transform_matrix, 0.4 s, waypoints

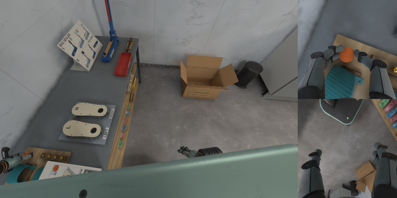R 165 -237 927, 6 0 -100, 85 53 5, 126, tips 0 -75 146, 12 74 147, -12 74 147. L 326 706 853, 49 15 -86, 11 -99 -11, 28, tips 0 24 145, 12 -16 145, -12 -27 147. Base. Camera 120 -6 1649, 54 -7 -84, -13 -99 0
right matrix: -0.530 0.846 0.061 0.165 0.848 0.531 0.000 -0.237 -0.033 0.052 -0.998 0.927; gripper: 0.126; thumb: 0.000 -0.075 0.146; index: 0.012 0.074 0.147; middle: -0.012 0.074 0.147
left matrix: 0.866 0.107 0.489 0.326 0.038 -0.988 0.149 0.706 0.499 -0.110 -0.859 0.853; gripper: 0.028; thumb: 0.000 0.024 0.145; index: 0.012 -0.016 0.145; middle: -0.012 -0.027 0.147
base: 0.000 0.000 0.000

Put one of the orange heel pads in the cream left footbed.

right matrix: -0.530 0.846 0.062 0.164 0.848 0.531 0.001 -0.237 -0.032 0.053 -0.998 0.927
left matrix: 0.864 0.151 0.480 0.343 0.076 -0.982 0.173 0.672 0.498 -0.113 -0.860 0.908; gripper: 0.015; thumb: 0.000 0.021 0.144; index: 0.012 -0.019 0.145; middle: -0.012 -0.019 0.146
